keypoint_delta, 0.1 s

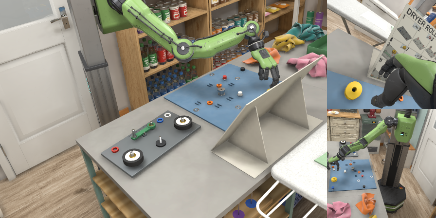R 361 661 1167, 0 100 0, 41 0 -91, 58, tips 15 10 125, 24 83 125, 6 83 125, -10 40 66. Base. Camera 760, -6 54 84, 99 12 0

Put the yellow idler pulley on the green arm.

R504503503496501504504501498t500500500i500500500m501500500r500500500
